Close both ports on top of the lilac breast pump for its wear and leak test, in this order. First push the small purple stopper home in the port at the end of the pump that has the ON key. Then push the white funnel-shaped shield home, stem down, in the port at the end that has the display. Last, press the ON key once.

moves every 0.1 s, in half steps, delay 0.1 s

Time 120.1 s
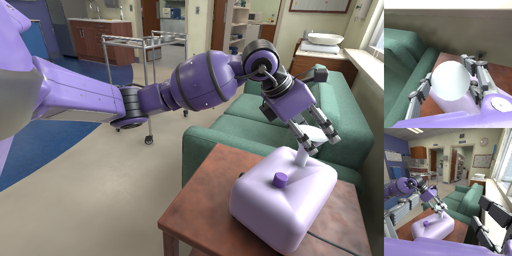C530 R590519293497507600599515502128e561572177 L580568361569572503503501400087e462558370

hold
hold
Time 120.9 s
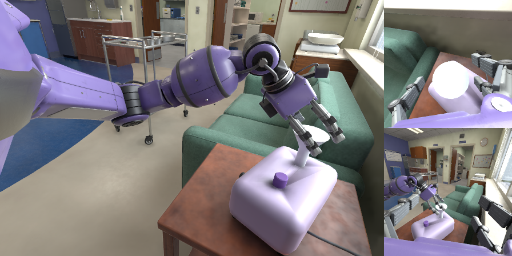C530 R590520293497507600599515502128e561572177 L578565360568573502503500400115e461557371

L446452502500504500460
L422484503500510502460
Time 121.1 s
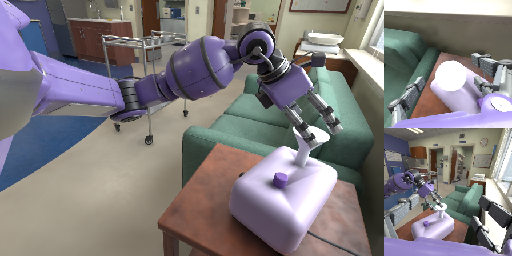C530 R590520293497507600599515502128e561572177 L573558361569573502502501400115e458554373

L408518507500516502460e408514511
L406544507500518502500
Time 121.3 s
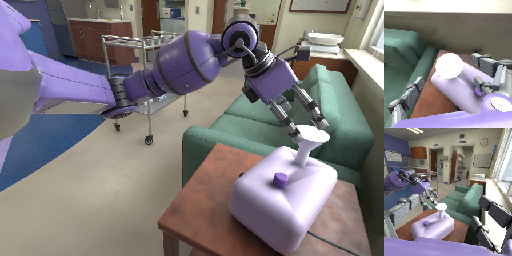C530 R590520293497507600599515502128e561572177 L563560361568573498496501400107e448555375

L410562507500518502460
L414568507500518502460
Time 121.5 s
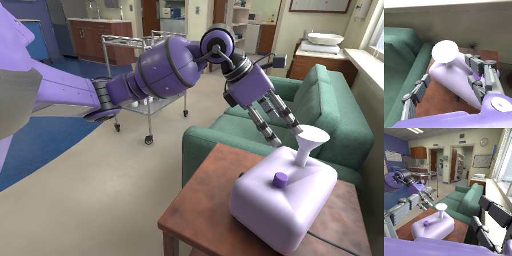C530 R590520293497507600599515502128e561572177 L553566362567574494490501401074e436558374

L418572507500518502460
L422578507500520502460
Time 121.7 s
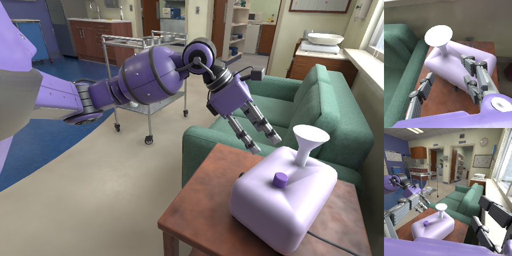C530 R590520293497507600599515502128e561572177 L543574362567574489483501401059e424559372

L426582505498520502460
L430582505498518502474
